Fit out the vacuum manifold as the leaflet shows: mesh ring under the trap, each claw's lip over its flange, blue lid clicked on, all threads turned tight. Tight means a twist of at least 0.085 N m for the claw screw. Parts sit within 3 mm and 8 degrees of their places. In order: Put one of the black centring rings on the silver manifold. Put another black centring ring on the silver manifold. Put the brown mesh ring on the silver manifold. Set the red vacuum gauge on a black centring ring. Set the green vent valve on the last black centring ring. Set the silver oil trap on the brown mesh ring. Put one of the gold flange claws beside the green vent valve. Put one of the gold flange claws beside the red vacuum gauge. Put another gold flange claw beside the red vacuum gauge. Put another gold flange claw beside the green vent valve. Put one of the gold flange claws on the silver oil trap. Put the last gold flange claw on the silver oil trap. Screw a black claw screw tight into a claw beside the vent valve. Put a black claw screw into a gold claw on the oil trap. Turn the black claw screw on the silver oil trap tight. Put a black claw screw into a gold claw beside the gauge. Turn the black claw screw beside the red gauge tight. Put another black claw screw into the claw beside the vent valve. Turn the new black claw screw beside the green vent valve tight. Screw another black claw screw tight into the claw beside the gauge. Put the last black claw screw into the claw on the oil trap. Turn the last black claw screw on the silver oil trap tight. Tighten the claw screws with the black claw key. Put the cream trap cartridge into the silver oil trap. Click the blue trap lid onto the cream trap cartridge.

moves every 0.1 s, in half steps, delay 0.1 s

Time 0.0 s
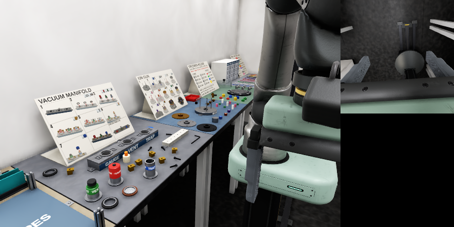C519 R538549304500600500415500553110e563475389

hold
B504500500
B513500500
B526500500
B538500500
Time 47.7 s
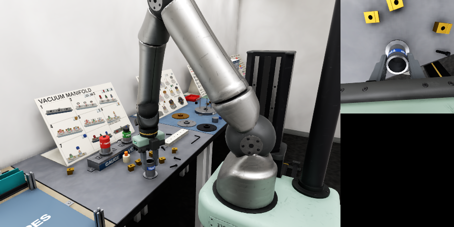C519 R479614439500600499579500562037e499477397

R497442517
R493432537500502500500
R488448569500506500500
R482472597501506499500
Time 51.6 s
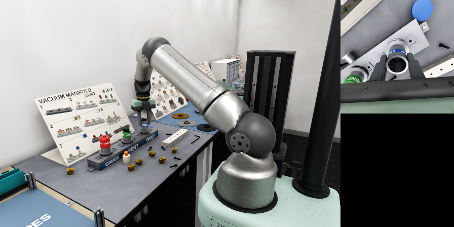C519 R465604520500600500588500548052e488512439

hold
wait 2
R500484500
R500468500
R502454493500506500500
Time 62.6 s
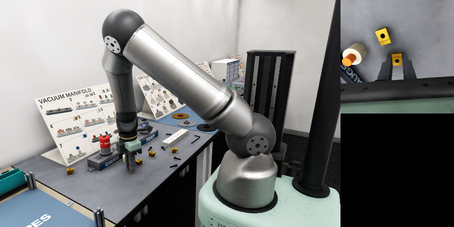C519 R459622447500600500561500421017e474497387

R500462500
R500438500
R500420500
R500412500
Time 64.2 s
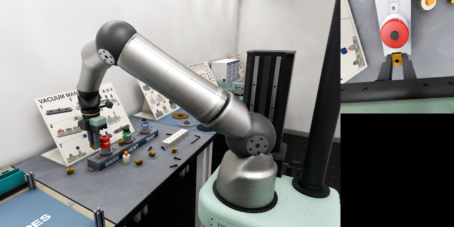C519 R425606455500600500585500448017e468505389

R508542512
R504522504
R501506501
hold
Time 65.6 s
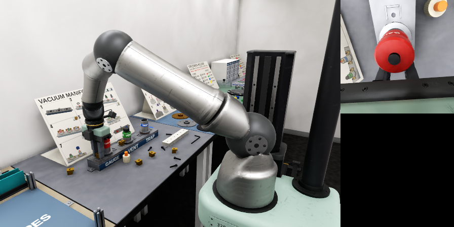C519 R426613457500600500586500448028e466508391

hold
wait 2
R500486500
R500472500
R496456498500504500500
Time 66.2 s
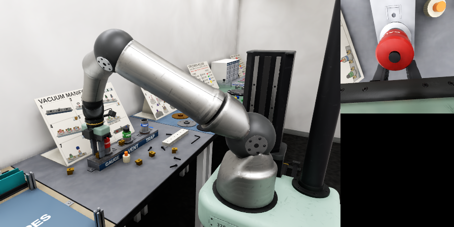C519 R426610457499600500586500448028e467506390

R489448494500508500500
R472462482500522500500
R450482470500540500500
R429498457500556497500
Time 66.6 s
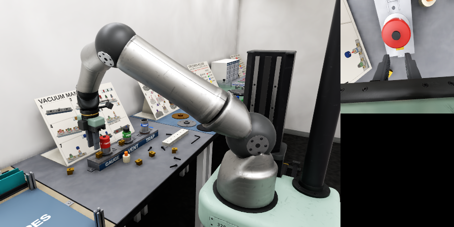C519 R419602453499600500575500434028e467506386

R418500451501566499500
R423504454500560500500
R440512463499548501500
R465532478500528500500
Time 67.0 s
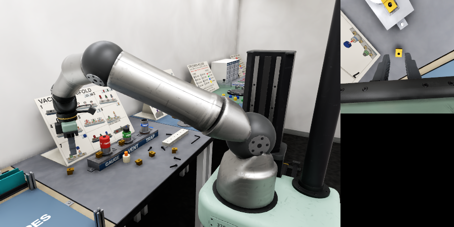C519 R403603443500600500540500408028e461516381

R485550490500512500500
R496548498
R500534503
R500518500
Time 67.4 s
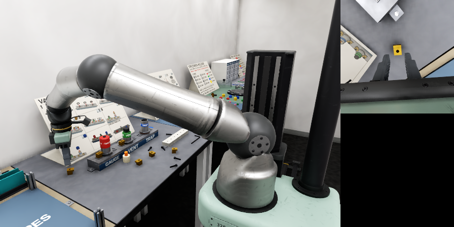C519 R401613442500600500535500406028e459522381

hold
hold
hold
R500516500
R500534497
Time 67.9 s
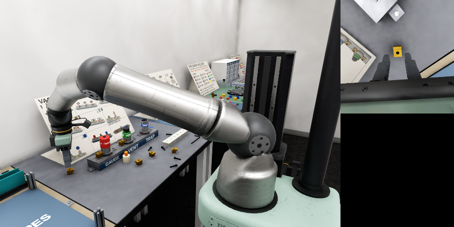C519 R401614442500600500535500406028e459523381

R500540497
R500536500
R501522501e494516497
R500506500
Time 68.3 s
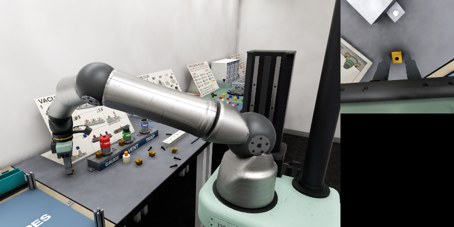C519 R401622442500600500535500406028e457527381

hold
hold
R500500500501500501472
hold
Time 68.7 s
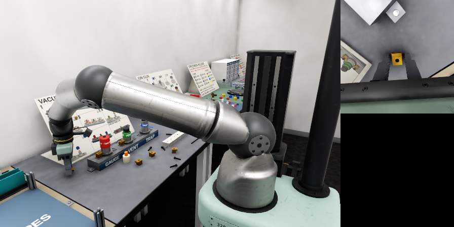C519 R401622442500600500535500406027e457527381

R500500500
hold
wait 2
R500484500
R500462500
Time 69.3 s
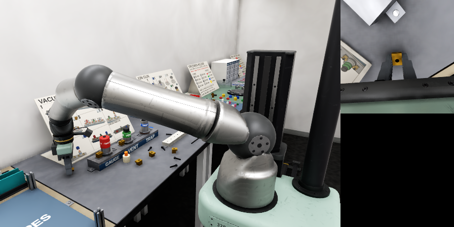C519 R401622442500600500535500406017e457526381

R500438500
R501420501
R503410503499490499500
R508410509499476499500
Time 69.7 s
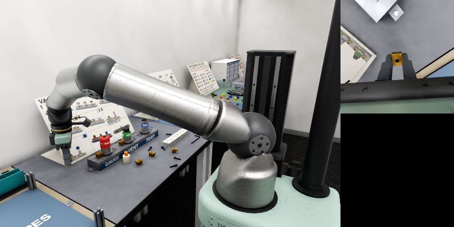C519 R401607442499600500536501407017e461517380

R518426519500452500500
R526444525500428500500
R529460528501416499500
R530474529500410497500e521470525
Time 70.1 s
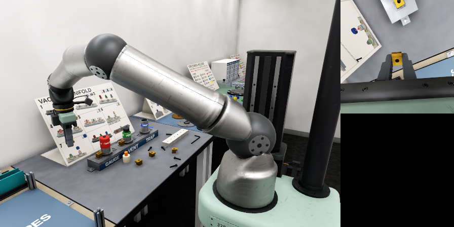C519 R406592446500600500572501430017e467507384

R535486533499404499500e520472530
R537492536499398499500e525470535
R537494536500394500500
R536498535500394500500
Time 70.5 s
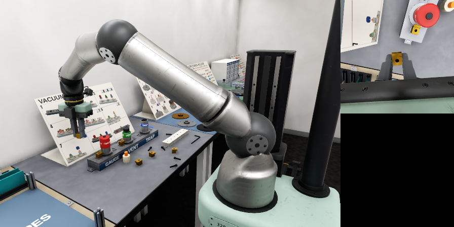C519 R413589454500600500600500499017e472500392

R536500535500394500500
R537500536500394500500
R537498536500392500500
R537500536499392499500
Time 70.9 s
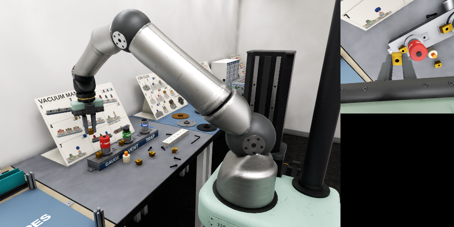C519 R422589462500600500569500572017e479495401

R537500536499394499500
R536502535500394500500
R533506532500398500500
R530510529500406500500
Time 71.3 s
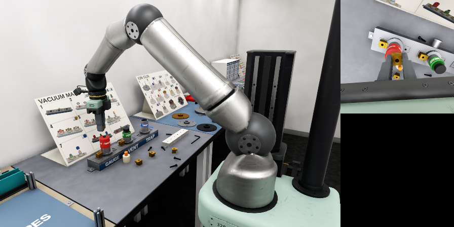C519 R430589470500600500494500600017e485492410

R528514526500416500500
R524520522500424500500
R519532515500428500500
R514546509500434500500
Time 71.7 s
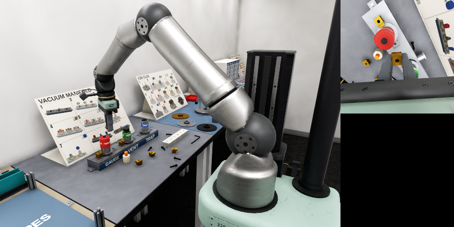C519 R435593475501600500436501577017e490491417

R506566500500452500500
R499580490500470500500
R495566486
R493542490
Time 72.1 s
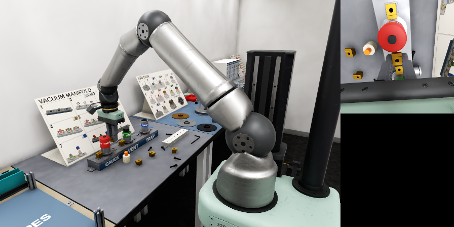C519 R437608474501600500415501553017e487497422

R497520494500500500500
R499506499
hold
hold
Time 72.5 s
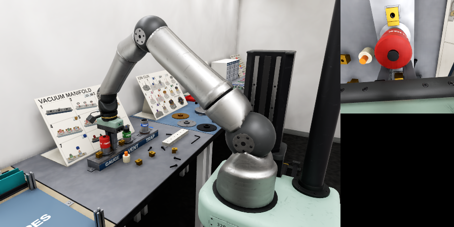C519 R436612473501600500415501553017e486498422

R501502499
R501504499
R500508500
R500508500
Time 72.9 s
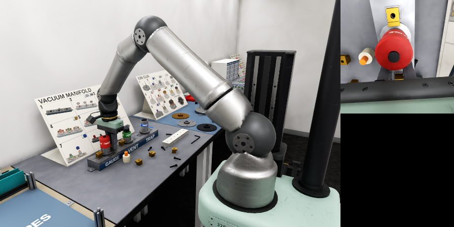C519 R436613473501600500415501553017e485498422

R500506500
hold
hold
R500502500500498500511
hold
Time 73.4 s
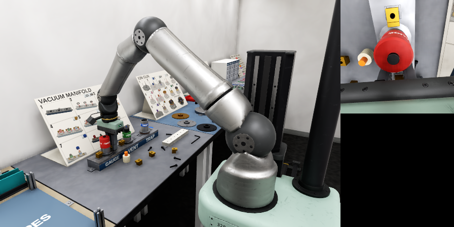C519 R436613473501600500415501552018e485499423

R500502500500500500500
hold
hold
hold
R500484500
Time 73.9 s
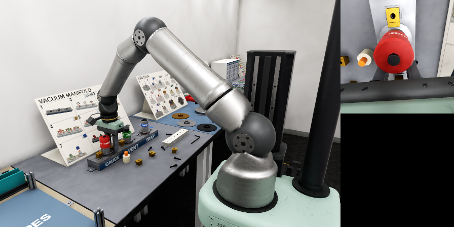C519 R436614473501600500415501552028e485499423

R500464500
R500440500
R500424500e519468476
R504424499
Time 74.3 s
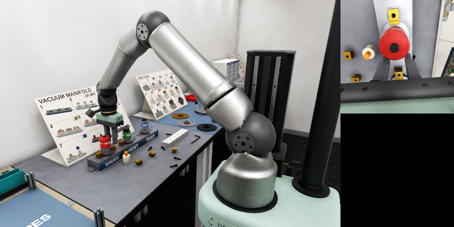C519 R436601473500600500415500552028e489493419

R511434495500502500500
R533456485500504500500
R557480470500508500500
R582494461500510500500
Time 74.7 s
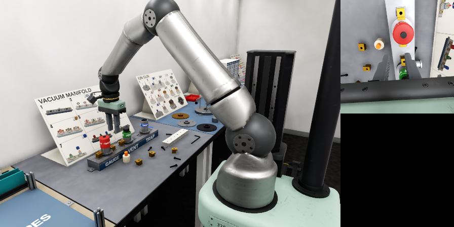C519 R443591469500600500417500555028e496485414

R596500456500512500500
R593502456500512500500
R577508462499510499500
R550528477499506499500
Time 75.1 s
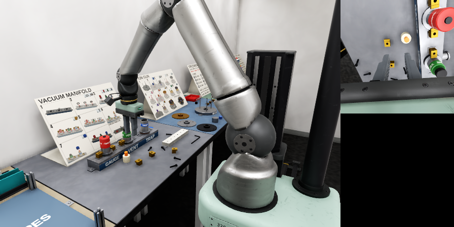C519 R463592460500600500422500562028e508475407

R526552489
R509578495
R501588499
R500572500
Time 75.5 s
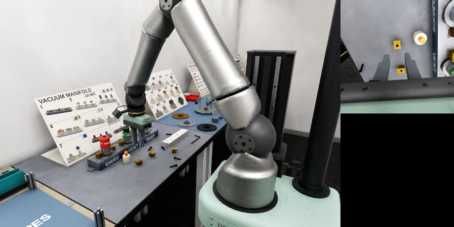C519 R466608458500600500422500563028e502480412

R500544500
R500520500
hold
hold
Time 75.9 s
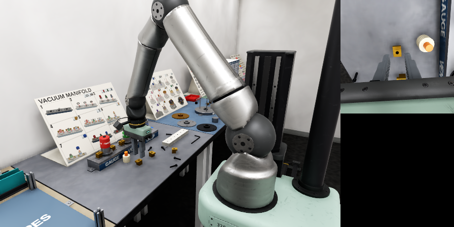C519 R466614459500600500422500563028e499483415

hold
R500518500
R500534500
R500540500500502500500
R500536500
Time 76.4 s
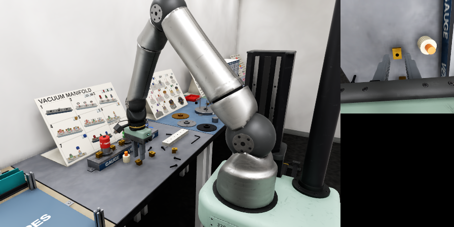C519 R466619459500600500422500563028e497486418

R500522500
hold
hold
R500500500500500500472
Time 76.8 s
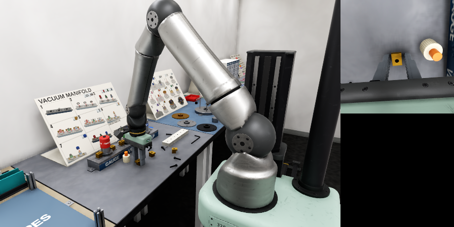C519 R466622459500600500423500563028e495488419

hold
hold
hold
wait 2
R500484500
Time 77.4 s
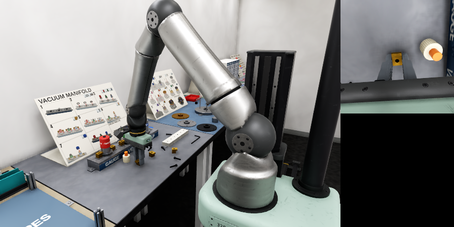C519 R466622459500600500423500563017e495488419

R500466500
R500442500
R500424503
R498414510500498500500
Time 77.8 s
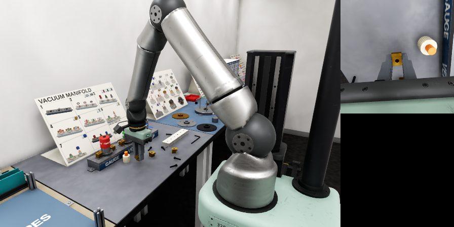C519 R466613459500600500423500563017e501481414

R495416521
R490428548500496500500
R484442573500494500500
R479466594500494500500
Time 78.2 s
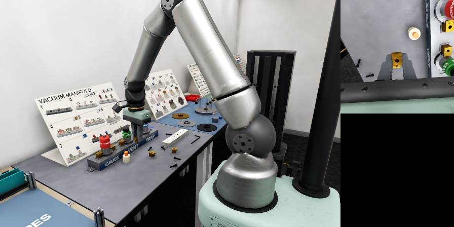C519 R464595467500600501421499561017e506478413

R478488607500492500500
R476500611500492500500
R476508608500492500500
R477526591501492501500
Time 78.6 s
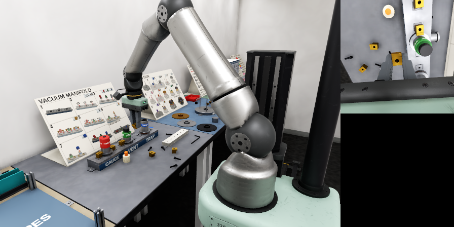C519 R459592490500600500417500556017e500489427

R474548569501494501500
R478566535
R483574508503498500500
R487562495
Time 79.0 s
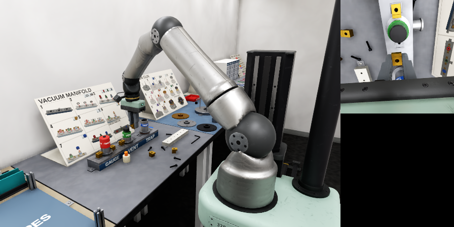C519 R455604502500600500415500553017e495501436

R492542491
R497520494
hold
hold
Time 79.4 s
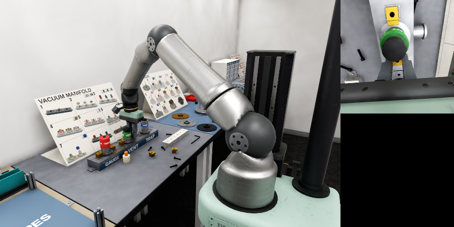C519 R453612501500600501415500553017e493503437

R500502497
R500504497
R500508497
R500510500
hold
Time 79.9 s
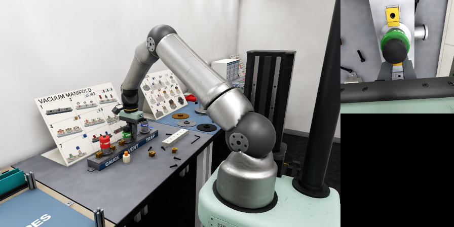C519 R453613501500600501415500553017e493503437

hold
R500502500
R499500501
hold
R500504500
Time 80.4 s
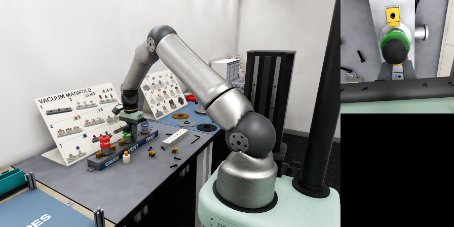C519 R453613501500600501415500553017e493503437

hold
hold
hold
R500500500500500500511
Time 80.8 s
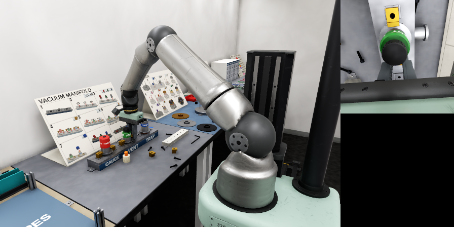C519 R453613501500600501415500553017e493504437

hold
hold
hold
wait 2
R500484500
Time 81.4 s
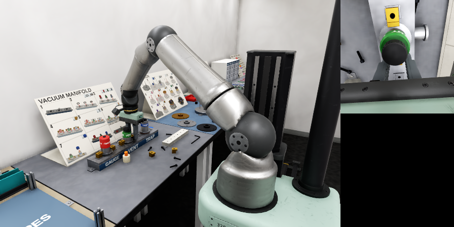C519 R453613501500600501415500553028e493504437

R501468501
R501448501
R501436499500506500500
R509448489499520501500
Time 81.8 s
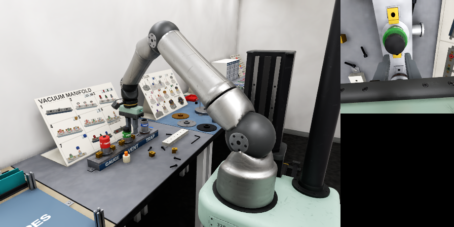C519 R453603501500600501416500554028e495499434

R517470481499536501500
R528488471499556499500e497474465
R535498461499574499500
R542500454500588500500
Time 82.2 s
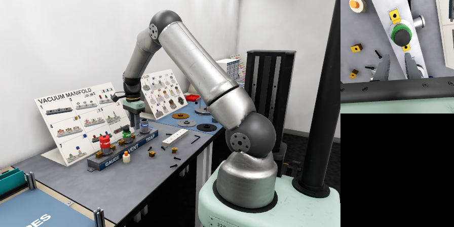C519 R459599494500600500445500584028e496492427

R548500452500596500500
R548500449500600500500
R546500450500600500500
R545500454497592500500
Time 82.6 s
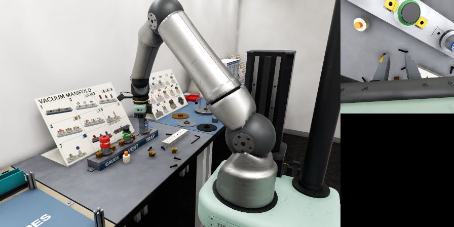C519 R469599483500600501518499598028e496485416

R539502460497580500500
R530510468499562499500
R522520476500544500500
R512544489500524500500
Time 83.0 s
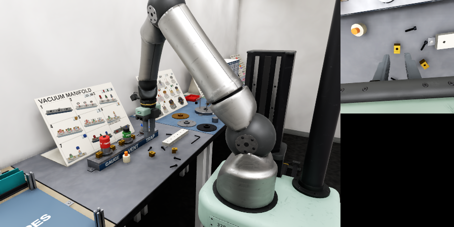C519 R476601476499600500563500578028e496483411

R504564496499510499500
R501560499
R500540500
R500518500
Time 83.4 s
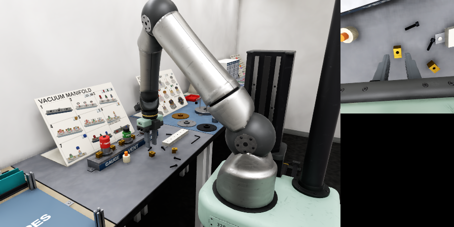C519 R477613475500600499566500575028e492488415

hold
hold
R500518500501498501500
R500536500
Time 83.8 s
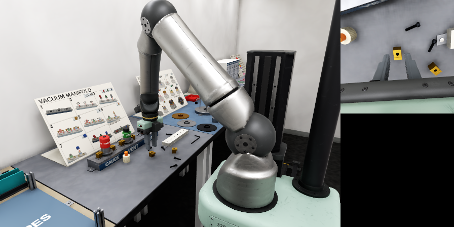C519 R477615475499600500566500575028e492489416

R500540500500498500500
R500534500
R500522500
hold
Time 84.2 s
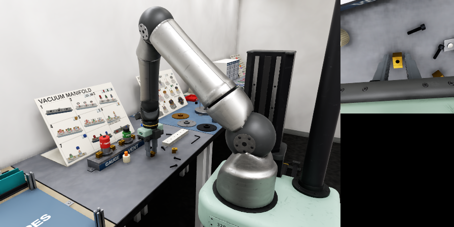C519 R477622475500600500565500576028e490493420

hold
hold
R500500500500500500472
hold
hold
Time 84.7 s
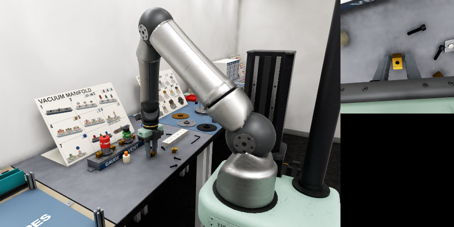C519 R477622475499600500565500576018e490493420

hold
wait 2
R500484500
R500464500
R500440500
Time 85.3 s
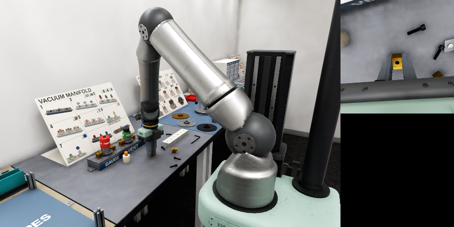C519 R477620475499600500565500576017e491491418

R499422501
R500412506500504500500e521466458
R498412516499512499500e518472464
R496420540499528499500
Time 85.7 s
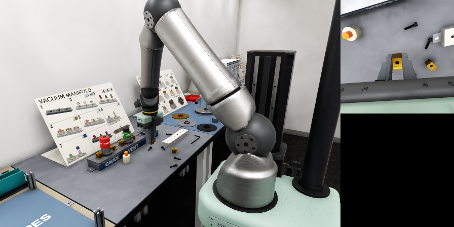C519 R477602476499600500567500574017e496483410

R497434566500544500500
R495458590500562500500
R493480609500576500500
R491496619500580500500
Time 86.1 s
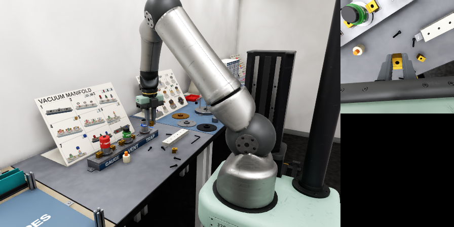C519 R476590493500600500590500543017e491490417

R493502620500582500500
R491506619501582501500
R490516612501578501500
R488536589501568501500
